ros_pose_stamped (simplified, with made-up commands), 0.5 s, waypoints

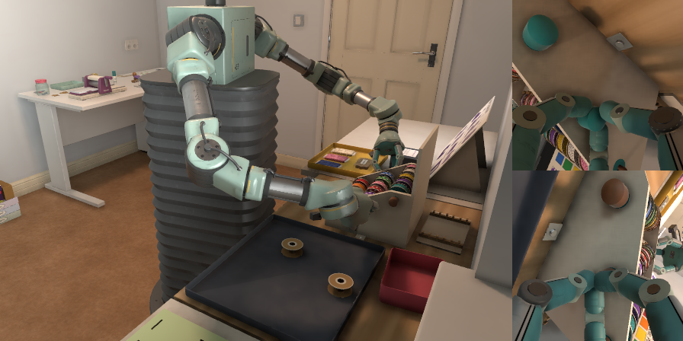R 518 -239 91, 21 83 -52, 12 50 86, 0, tips 0 -10 147, 7 0 143, -7 0 144. L 583 38 90, 13 -76 -64, 46 62 -64, 13, tips 0 11 144, 14 -6 145, -16 -7 145. Base. Camera 540 -1202 594, -28 88 -39, 95 31 1
right_pose: {position: {x: 0.5184, y: -0.2394, z: 0.0913}, orientation: {x: 0.107, y: 0.864, z: 0.488, w: 0.064}}
right_gripper: {position: 0.0000}
right_thumb: {thumb_x: 0.0000, thumb_y: -0.0102, thumb_z: 0.1467}
right_index: {index_x: 0.0066, index_y: 0.0005, index_z: 0.1434}
right_middle: {middle_x: -0.0067, middle_y: 0.0001, middle_z: 0.1436}
left_pose: {position: {x: 0.5833, y: 0.0381, z: 0.0903}, orientation: {x: 0.189, y: 0.885, z: -0.395, w: 0.156}}
left_gripper: {position: 0.0133}
left_thumb: {thumb_x: 0.0000, thumb_y: 0.0107, thumb_z: 0.1441}
left_index: {index_x: 0.0143, index_y: -0.0063, index_z: 0.1450}
left_middle: {middle_x: -0.0159, middle_y: -0.0075, middle_z: 0.1453}
base: {forward: 0.0000, left: 0.0000, turn_left: 0.000}

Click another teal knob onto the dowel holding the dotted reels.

right_pose: {position: {x: 0.5221, y: -0.2222, z: 0.0928}, orientation: {x: 0.103, y: 0.861, z: 0.495, w: 0.062}}
right_thumb: {thumb_x: 0.0000, thumb_y: -0.0069, thumb_z: 0.1450}
right_index: {index_x: 0.0044, index_y: 0.0032, index_z: 0.1438}
right_middle: {middle_x: -0.0054, middle_y: 0.0036, middle_z: 0.1446}
left_pose: {position: {x: 0.5785, y: 0.0203, z: 0.0903}, orientation: {x: 0.192, y: 0.885, z: -0.395, w: 0.154}}
left_gripper: {position: 0.0305}
left_thumb: {thumb_x: 0.0000, thumb_y: -0.0163, thumb_z: 0.1240}
left_index: {index_x: -0.0239, index_y: 0.0130, index_z: 0.1104}
left_middle: {middle_x: 0.0228, middle_y: 0.0129, middle_z: 0.1109}
